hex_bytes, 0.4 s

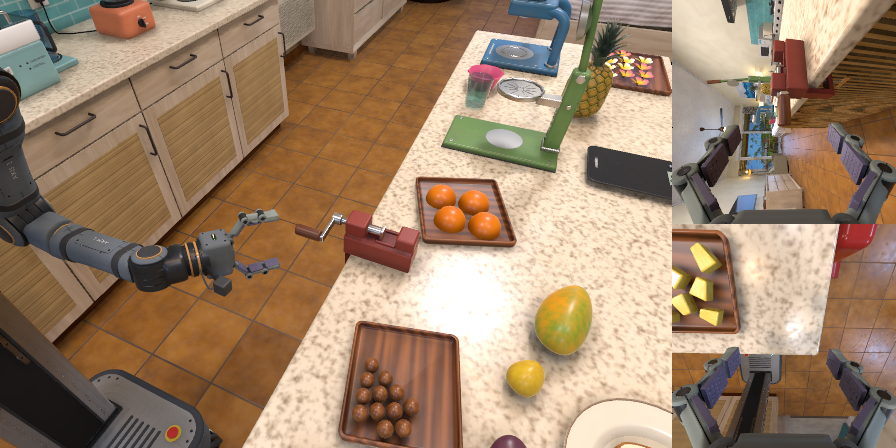R -192 546 -81, 0 100 0, -41 0 -91, 106. L -118 578 542, 90 14 42, -8 98 -16, 106. Camera 651, -1 70 71, 100 1 0

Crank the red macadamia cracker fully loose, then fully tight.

8077FB80280080080000180D7FFA1A8008008006E5
